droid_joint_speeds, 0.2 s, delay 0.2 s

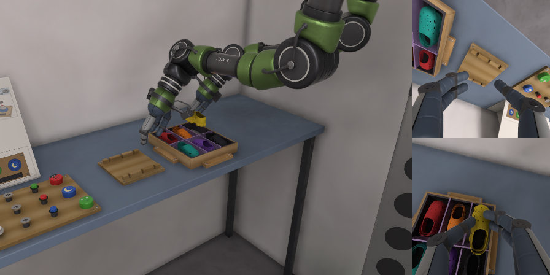R joints -15 2 76 30 -44 79, 575 -96 100, 54 -19 -82, -9 -98 17, 16, tips 0 -18 145, 12 12 145, -12 19 147. L joints -13 3 84 -41 -83 -58, 540 198 132, 37 -2 -93, -12 99 -7, 45, tips 0 32 146, 12 -30 146, -12 -30 146. Torso joints 836. Base. Camera -73 990 594, 44 -79 -42, -87 -50 4

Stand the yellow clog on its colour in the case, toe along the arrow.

[0.00, 0.00, 0.00, 0.00, 0.00, 0.00, 0.98, 0.000, 0.005, -0.002, 0.000, 0.000, 0.000, 0.000, 0.000, 0.000, 0.00, 0.00, 0.00, 0.00, 0.00, 0.00, 0.64, 0.000, 0.000, 0.000, 0.000, 0.000, 0.000, 0.000, 0.000, 0.000, 0.000, 0.000, 0.000, 0.00]
